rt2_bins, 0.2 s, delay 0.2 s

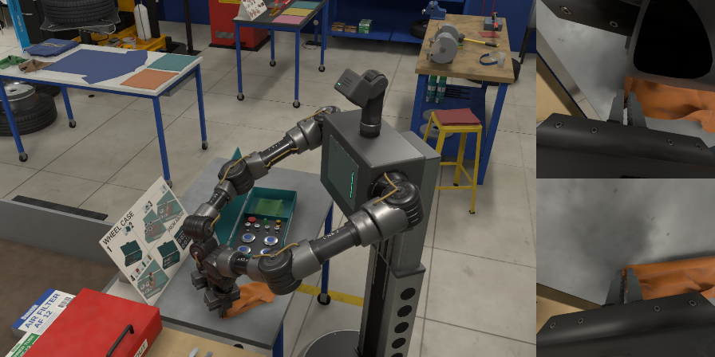R 577 -33 855, -4 17 -99, -97 -23 0, 7. L 560 41 856, 4 -17 -98, -97 -23 0, 8. Base. Camera 734 1236 2168, -23 -81 -54, -96 29 -2

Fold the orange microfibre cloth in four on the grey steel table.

0 128 128 130 128 128 128 238 128 128 131 128 128 128 239 128 128 128
